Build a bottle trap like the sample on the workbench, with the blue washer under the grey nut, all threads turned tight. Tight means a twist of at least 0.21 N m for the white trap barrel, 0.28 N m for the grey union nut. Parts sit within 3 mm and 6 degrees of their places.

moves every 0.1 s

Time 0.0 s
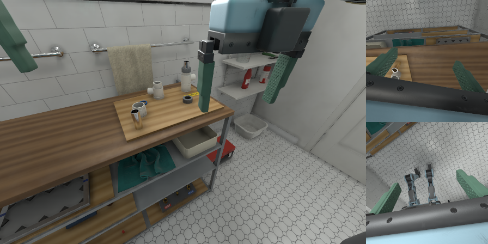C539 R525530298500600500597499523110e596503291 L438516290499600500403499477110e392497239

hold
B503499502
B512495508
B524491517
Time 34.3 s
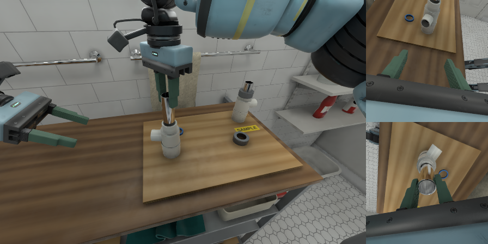C539 R493544324499600500429500571031e564507300 L440558311580558517521500402073e369529229

R500502499500498499500
R500503499500493499500
R500503499500488500500
R500503500500484500500
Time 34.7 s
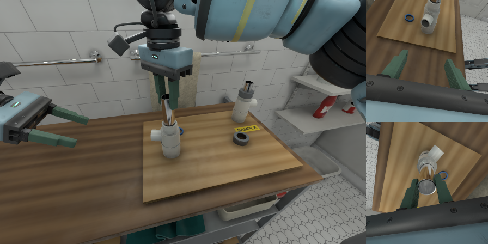C539 R493545323500600500423500564031e564508300 L440558311580558517521500402073e369529229

R500503500500482500500
R500504500500482500500
R501504500500484500500
R500504500500488500500
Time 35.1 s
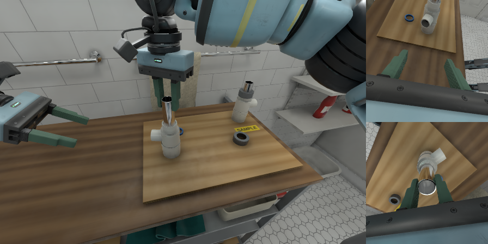C539 R493547323500600500409500542031e564510301 L440558311580558517521500402073e369529229

R500504500500493500500
R500505499
R500505500
R500506500
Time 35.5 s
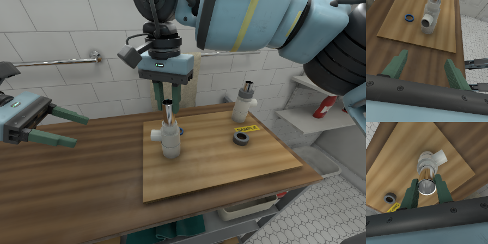C539 R493549323500600500407500536031e564511302 L440558311580558517521500402073e369529229

R500506500
R500505500
R500505500
R500505500
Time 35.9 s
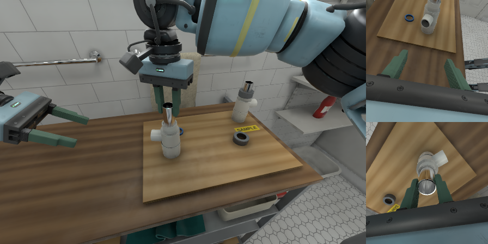C539 R493551323500600500407500536031e565512302 L440558311580558517521500402073e369529229

R500506500
R500506500
R500505500
R500504500
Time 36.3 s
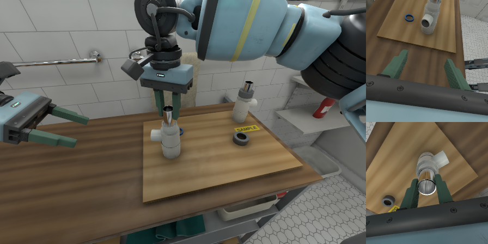C539 R493554323500600500407500536031e565513303 L440558311580558517521500402073e369529229

R500503500
hold
hold
R500501500500500500516
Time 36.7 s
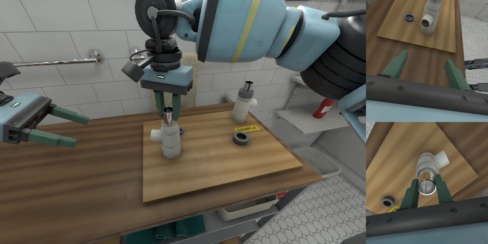C539 R493554323500600500407500536031e565514303 L440558311580558517521500402073e369529229

hold
hold
R500501500
R500502502
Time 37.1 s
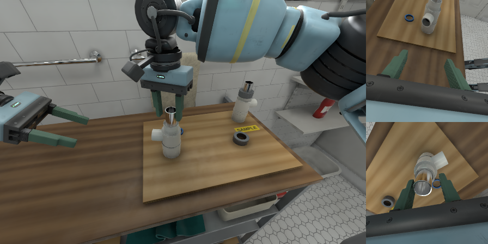C539 R493554324500600500407500536047e565514303 L440558311580558517521500402073e369529229

R502503507
R504507516500500500525
R506515528
R507523537
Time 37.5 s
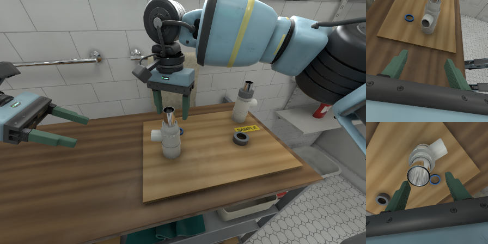C539 R495559332500600500407500536072e565516304 L440558311580558517521500402073e369529229

R507533540
R507540537
R505542527
R504538517
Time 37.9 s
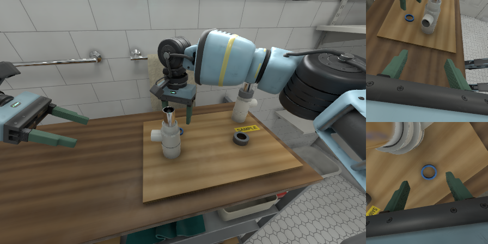C539 R497574345500600499407501536072e563526307 L440558311580558517521500402073e369529229

R502530508501500501500
R500522502e503508502
R500514500e501503501
R500508500
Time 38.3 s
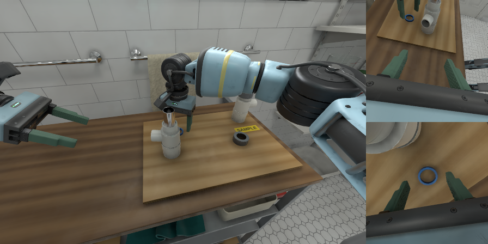C539 R498584348500600500407500536072e563530308 L440558311580558517521500402073e369529229

hold
hold
hold
R500505500500500500494
R499509500500500499488
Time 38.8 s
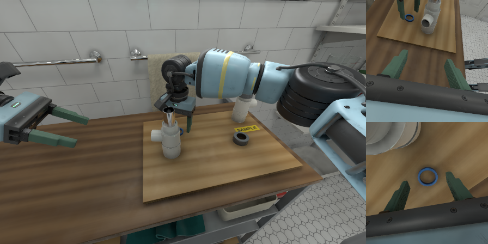C539 R497586348499600500407499536070e564531308 L440558311580558517521500402073e369529229

R499511500
R499510500500500500476
R500507500
hold
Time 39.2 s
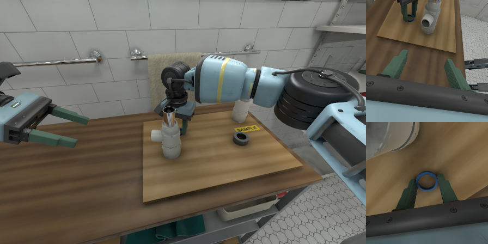C539 R497589348500600500407500536041e563533308 L440559311580558517521500402073e369529229

hold
R500500501
R500494501500500500493
R500486500500500500504
R500473500
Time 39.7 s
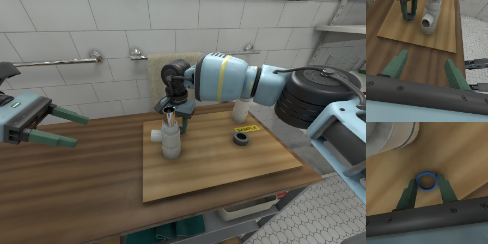C539 R497588348500600500407500536041e563532308 L440559311580558517521499402073e369529229

R500461500
R499449499
R499442498
R498440493
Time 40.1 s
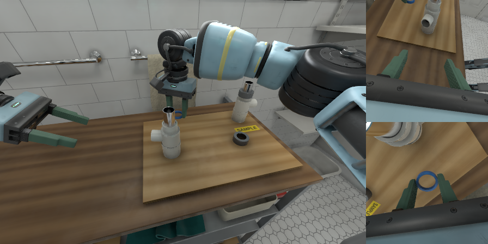C539 R497566347500600500407500536041e561522306 L440558311580558517521500402073e369529229

R497443486
R495450476
R494459467
R493475462
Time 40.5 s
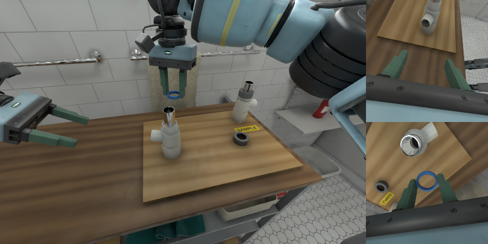C539 R495544337500600500407500536041e560511302 L440559311580558517521500402073e369529229

R494490462e509488495
R495503469e510494497
R497510479
R498511490
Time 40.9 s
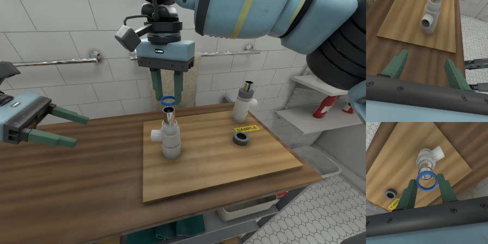C539 R493543324500600501407500536041e563508300 L440558311580558517521500402073e369529229

R499508497
hold
hold
R500500500
hold
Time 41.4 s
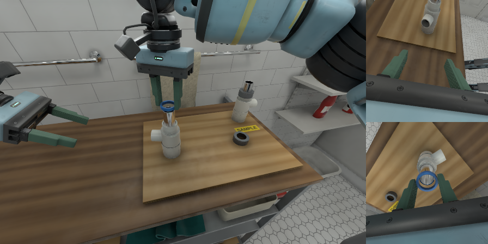C539 R493546323500600500407500536041e564509301 L440558311580558517521500402073e369529229

hold
R500501500
R500503500500499500500
R500504500500497500500
R500504499500493500500
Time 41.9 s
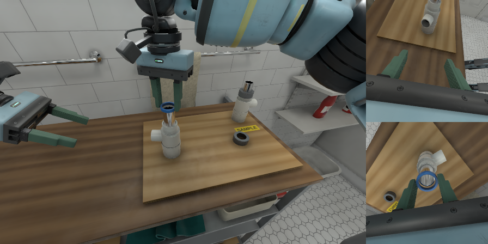C539 R493547323500600500406500534041e564510301 L440558311580558517521500402073e369529229

R500503499500488500500
R500503500500484500500
R501503500500481500500
R501503500500481500500
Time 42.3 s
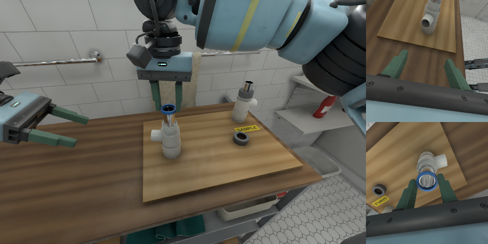C539 R493548323500600500400500508041e564511302 L440558311580558517521500402073e369529229

R500502500500481500500
R500502500500481500500
R500503500500482500500
R500504500500483500500
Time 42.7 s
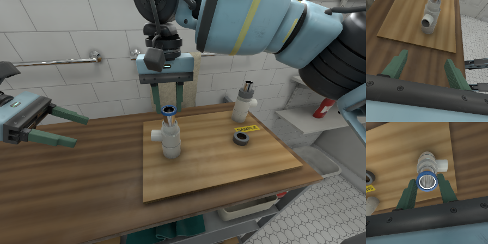C539 R493549323500600500401500484041e565513303 L440558311580558517521500402073e369529229

R500504500500487500500
R500504500500492500500
R500505500
R500505500
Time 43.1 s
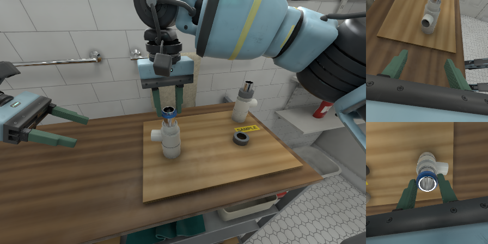C539 R493551323500600500404500471041e565515304 L440558311580558517521500402073e369529229

R500506500
R500506499
R500506500
R500505500
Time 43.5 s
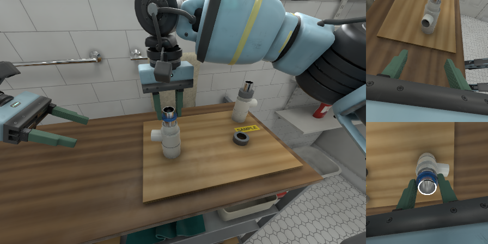C539 R493554323500600500404500471041e565516304 L440558311580558517521500402073e369529229

R500505500
R500505500
R500506500
R500506500
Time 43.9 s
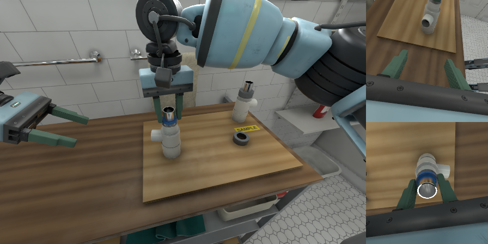C539 R493556323500600500404500471041e566517304 L440558311580558517521500402073e369529229

R500506500
R500505500
R500504500
R500503500
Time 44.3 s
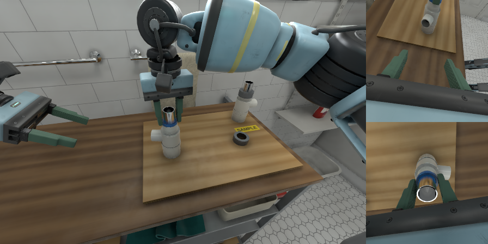C539 R493558323500600500404500471041e566518305 L440558311580558517521500402073e369529229

hold
hold
R500501500500500500516
hold
hold
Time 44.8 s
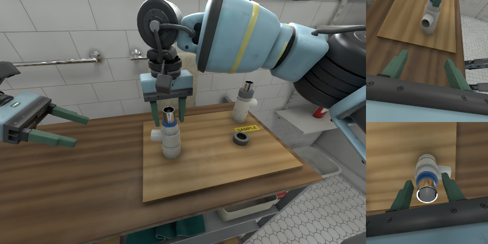C539 R493558323500600500404500471057e566519305 L440558311580558517521500402073e369529229

hold
R500496500500499500500 L503500499501499499500
R500490500500497500500 L509500499502498497500
R502479500500494500500 L518501498503497495500
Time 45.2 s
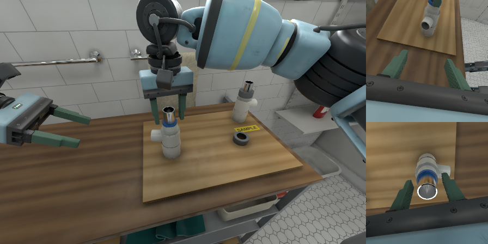C539 R493556323500600500405500468057e566518305 L443558311581555520523501403073e369530228

R505467501500491500500 L528504498505495492500
R514460504500487500500 L539509498506491490511
R525459506500484500500 L547515498505487488500e499509501
R536467508500484501525 L548519499504485489500e501503505
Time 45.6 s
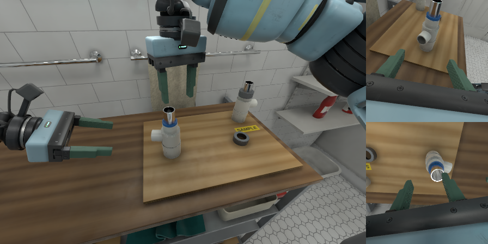C539 R501539325500600500414500449057e568512302 L460563310584540536538503407084e368534228

R544481510500485501500e533496496 L544523500502484491500
R549493512500485500500e539499495 L540524501501484493500
R554503513500484499500e544500492 L537526504500483496500
R558514513500483499500e549509492 L533528508500483498500e539462543
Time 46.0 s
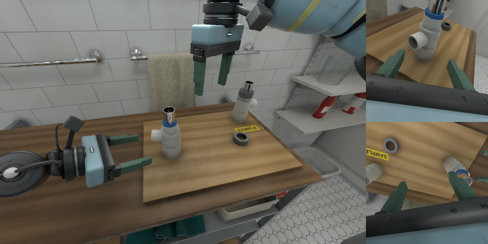C539 R523537330500600500428500431082e585511300 L477574310576533556559500419084e375525238

R558524512500482500500e549519492 L524525512500486500500e536480540
R553533512500482500500 L517520513499490501500e527494530
R544542510500483500500 L511512510499494501500e516502519
R537548508500483500500 L506506506e508504510
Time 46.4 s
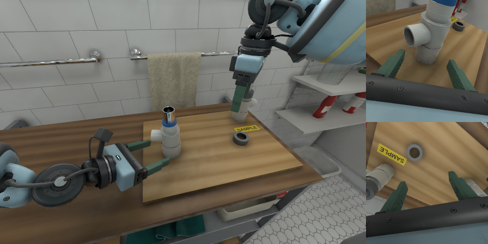C539 R544553334500600500449499414082e604521296 L484582315568534565569500427084e387521252

R530553506500483500500 L502501504e504501504
R522555504500483500500 L501500501e501501501
R514550502500486500500 Le500501500
R508540501500489500500
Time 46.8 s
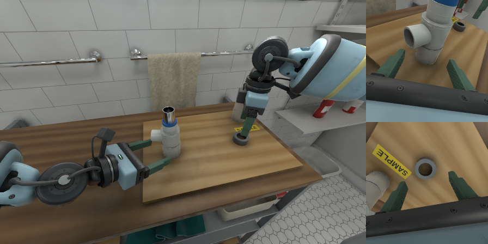C539 R553575336500600499470499405082e615533293 L485582315568534565569500427084e387521253

R504527501500493500500
R502516501500497500500
R500507500
hold
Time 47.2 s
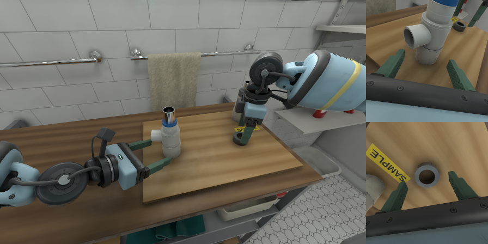C539 R554581336500600499474499403082e616537293 L485582315568534565569500427084e387521253

hold
hold
L503501502
R500500500500500500497 L506503505500499500496
R500503500 L511506510
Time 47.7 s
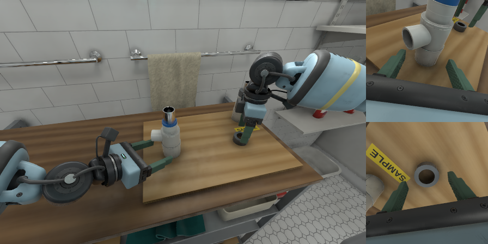C539 R554581336500600500474499403079e616537293 L486583317568534565569500428080e389522254

R500507500501500500493 L515508513500500501496
R501512500 L516509514
R501515500500500500497 L516509514
R500514500 L512506511
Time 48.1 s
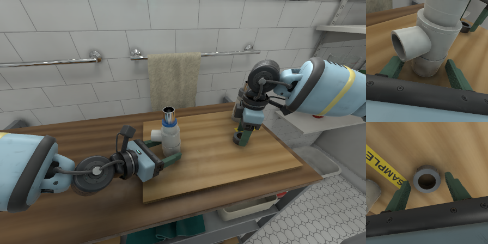C539 R554587336500600500474500403069e617538292 L493586323568535565569500428077e396524261

R499509501500500500460 L508504507500500500460
R500504500500500500460 L503502503500500500460
R500501500500500500460 L501501500500500500460
R500501500500500500490 L500500500500500500490
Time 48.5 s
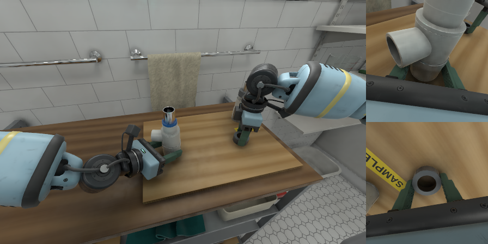C539 R554588337500600500474500403051e617539293 L495587324568534565569500428057e398525263

R500500500500499500490 L500500500500500500490
R498494499500495500490 L500500500500500500490
R496486499500489500500
R489475498500480500500
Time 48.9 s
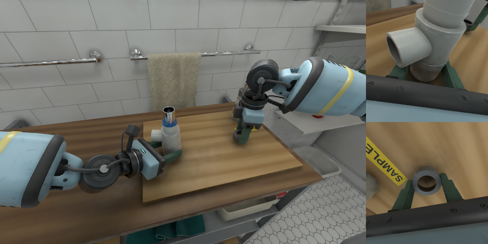C539 R553585336500600500482500402051e616539293 L495587324568534565569500428057e398525263

R482465496500471500500e486483507
R473456494501462500500e480479510
R466452493501456500500e472478513
R459453491500453499500e465479515
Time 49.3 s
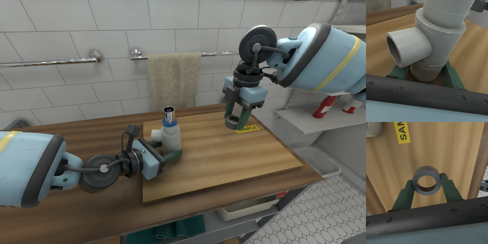C539 R540565333500600501543501410051e608530297 L495587324568534565569500428057e398525263

R455457490500453499500e460470512
R451460490500453500500e458469509
R449463489500453500500e455473507
R448466488500452500500e452474504
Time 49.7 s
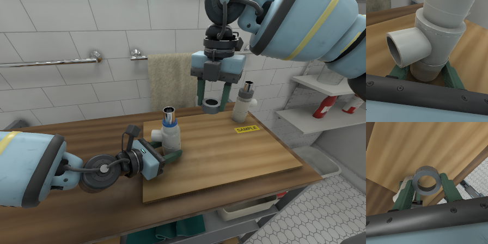C539 R519548329501600500592500460051e589518302 L495587324568534565569500428057e398525263

R447468488500453500500e451478501
R450473489500455501500e450484501
R454482490500458501500e455491500
R465494492500463500500
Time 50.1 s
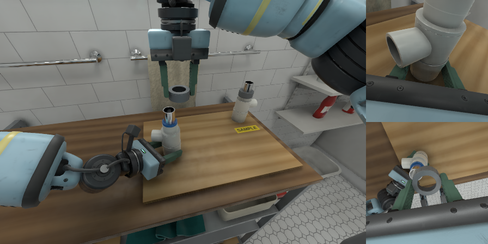C539 R500538324500600500598500518051e568511302 L495587324568534565569500428057e398525263

R476505495501470500500e479498499
R487512498501478501500e493498499
R495514499500485501500e501502501
R500513500500491500500
